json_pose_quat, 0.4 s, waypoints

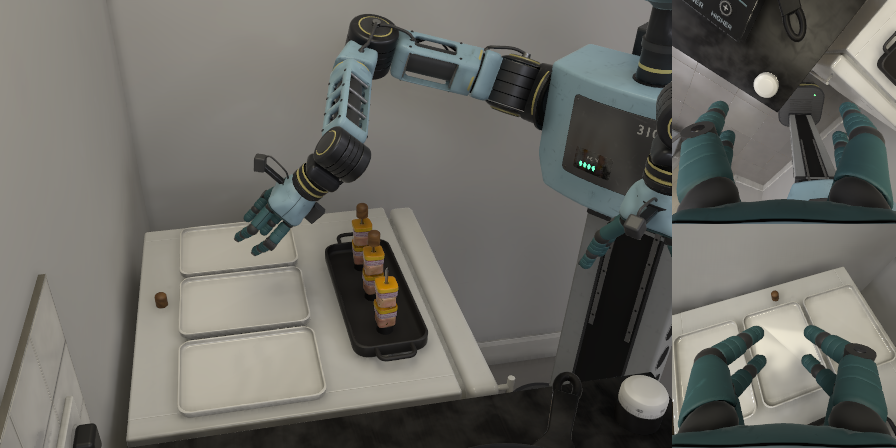R 568 -407 162, 40 -56 -72, -81 -58 1, 40, tips 19 -28 131, 19 28 131, -19 28 131, -19 -29 131. L 398 164 284, 0 0 -100, 0 -100 0, 112, tips 19 66 131, 19 -66 131, -19 -66 131, -19 66 131. Base. Camera 1164 384 837, -59 -59 -56, -70 71 -1
{"right": {"position": [0.568, -0.407, 0.162], "rotation": [0.173, 0.827, -0.423, 0.329], "gripper": 0.040, "thumb": [0.019, -0.028, 0.131], "index": [0.019, 0.028, 0.131], "middle": [-0.019, 0.028, 0.131], "ring": [-0.019, -0.029, 0.131]}, "left": {"position": [0.398, 0.164, 0.284], "rotation": [0.001, -1.000, 0.000, 0.001], "gripper": 0.112, "thumb": [0.019, 0.066, 0.131], "index": [0.019, -0.066, 0.131], "middle": [-0.019, -0.066, 0.131], "ring": [-0.019, 0.066, 0.131]}, "base": [0.000, 0.000, 0.000]}

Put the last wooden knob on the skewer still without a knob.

{"right": {"position": [0.685, -0.533, 0.086], "rotation": [0.149, 0.851, -0.337, 0.374], "gripper": 0.041, "index": [0.019, 0.029, 0.131], "middle": [-0.019, 0.029, 0.132]}, "left": {"position": [0.399, 0.164, 0.284], "rotation": [0.000, -1.000, 0.000, 0.001]}}
